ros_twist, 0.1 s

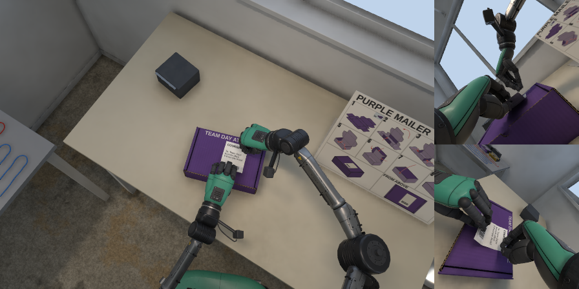R 592 -38 114, 2 5 -100, 38 92 6, 0, tips 14 41 123, 21 51 126, 4 50 125, -12 50 122, -28 53 109. L 527 10 106, 80 -10 -59, -56 23 -80, 0, tips 16 -42 124, 21 -53 125, 5 -52 126, -12 -47 121, -28 -51 109. Base. Camera 192 -4 1197, 35 6 -93, 14 -99 -1

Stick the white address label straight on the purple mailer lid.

right_twist: {linear: {x: 0.012, y: 0.083, z: -0.043}, angular: {x: 0.00, y: 0.00, z: 0.00}}
right_gripper: {position: 0.000}
right_thumb: {thumb_x: 0.000, thumb_y: 0.000, thumb_z: 0.000}
right_index: {index_x: 0.000, index_y: 0.000, index_z: 0.000}
right_middle: {middle_x: 0.000, middle_y: 0.000, middle_z: 0.000}
right_ring: {ring_x: 0.000, ring_y: 0.000, ring_z: 0.000}
right_little: {little_x: 0.000, little_y: 0.000, little_z: 0.000}
left_twist: {linear: {x: 0.000, y: 0.000, z: 0.000}, angular: {x: 0.00, y: 0.00, z: 0.00}}
left_gripper: {position: 0.000}
left_thumb: {thumb_x: 0.000, thumb_y: 0.000, thumb_z: 0.000}
left_index: {index_x: 0.000, index_y: 0.000, index_z: 0.000}
left_middle: {middle_x: 0.000, middle_y: 0.000, middle_z: 0.000}
left_ring: {ring_x: 0.000, ring_y: 0.000, ring_z: 0.000}
left_little: {little_x: 0.000, little_y: 0.000, little_z: 0.000}
cmd_vel: {linear: {x: 0.000, y: 0.000}, angular: {z: 0.00}}
